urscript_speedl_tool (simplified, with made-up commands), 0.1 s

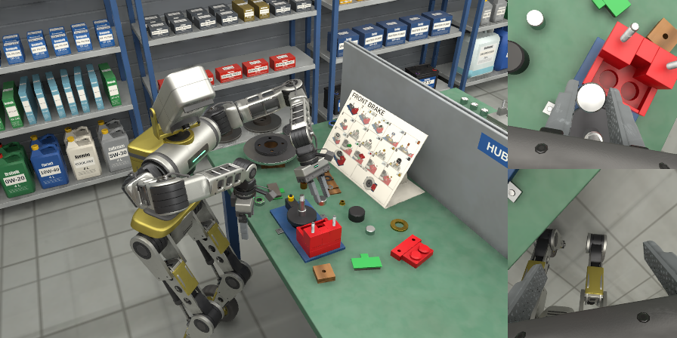R -67 1017 1137, 0 100 0, -15 0 -99, 104. L 176 995 1231, 31 87 -38, -77 0 -64, 30. Base. Camera 1149, -3 58 81, 100 5 0

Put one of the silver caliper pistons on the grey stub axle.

right: speedl(in_tool([0.000, 0.000, 0.000, 0.00, 0.00, 0.00]), a=5)
right: rq_move(13)
left: speedl(in_tool([0.015, 0.083, 0.137, -0.04, 0.00, 0.08]), a=5)
left: rq_move(207)
set_base([0.000, 0.000, 0.00])
